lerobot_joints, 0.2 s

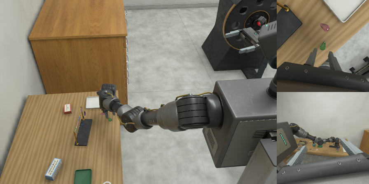R joints 63 28 -27 104 -66 33 -115, 481 -45 573, -24 97 -7, 96 24 12, 110. L joints 36 26 25 46 -46 -83 -139, 561 564 56, 5 3 -100, 50 -87 0, 38. Torso joints 877. Camera -502 503 1184, 74 -8 -67, -10 -100 1
{"right_j1.pos": 63.3, "right_j2.pos": 27.7, "right_j3.pos": -27.1, "right_j4.pos": 103.6, "right_j5.pos": -66.3, "right_j6.pos": 33.0, "right_j7.pos": -115.3, "right_grip.pos": 100, "left_j1.pos": 35.5, "left_j2.pos": 25.9, "left_j3.pos": 25.1, "left_j4.pos": 45.9, "left_j5.pos": -46.3, "left_j6.pos": -83.4, "left_j7.pos": -139.1, "left_grip.pos": 34, "t1.pos": 877.1}

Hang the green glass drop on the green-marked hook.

{"right_j1.pos": 63.3, "right_j2.pos": 27.6, "right_j3.pos": -27.1, "right_j4.pos": 103.5, "right_j5.pos": -66.3, "right_j6.pos": 33.0, "right_j7.pos": -115.3, "right_grip.pos": 100, "left_j1.pos": 35.3, "left_j2.pos": 26.2, "left_j3.pos": 24.1, "left_j4.pos": 45.1, "left_j5.pos": -45.4, "left_j6.pos": -82.1, "left_j7.pos": -139.3, "left_grip.pos": 34, "t1.pos": 877.1}
